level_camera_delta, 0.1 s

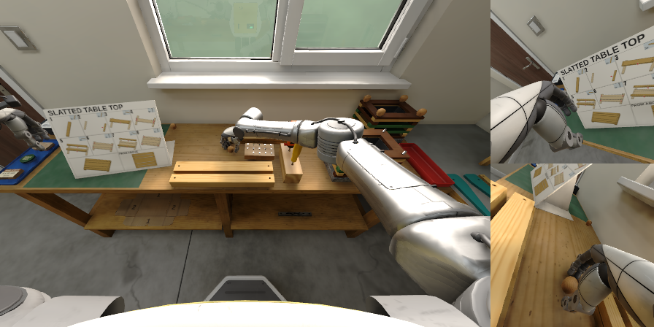R -74 590 620, 0 100 0, -86 0 51, 44, tips 14 21 134, 25 81 136, 7 81 135, -11 81 131. L -670 358 407, 0 100 -1, 60 -1 -80, 44, tips 14 -21 134, 25 -80 135, 6 -81 136, -11 -82 131. Base. Head 0 49. Camera 613, 0 75 66, 100 0 0

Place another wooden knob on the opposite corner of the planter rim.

R500500500500500500495t500504500i500496500m500497500r500496500 L500500500500500500499t500500500i500500500r500499500 B500500500 E499500
